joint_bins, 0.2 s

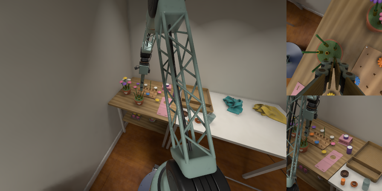R joints 18 41 94 10 57 -85, 772 -189 164, -13 19 -97, 86 -46 -21, 4. Torso joints 101. Base. Head -28 40. Camera 55 170 740, 68 -36 -64, -47 -88 0

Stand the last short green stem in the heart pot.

128 128 128 128 128 128 29 128 128 128 128 128 128
